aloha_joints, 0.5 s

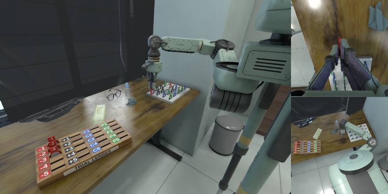R joints 81 107 -77 116 -69 94 -41, 616 -140 149, 0 0 -100, 98 -20 0, 3. Torso joints 579. Base. Camera 237 523 451, 49 -75 -44, -83 -55 2
[1.416, 1.863, -1.344, 2.031, -1.212, 1.639, -0.713, 0.02, 0.579, 0.000, 0.000, 0.000]

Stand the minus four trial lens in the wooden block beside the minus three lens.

[1.148, 1.918, -1.360, 2.066, -1.163, 1.584, -0.354, 0.00, 0.579, 0.000, 0.000, 0.000]
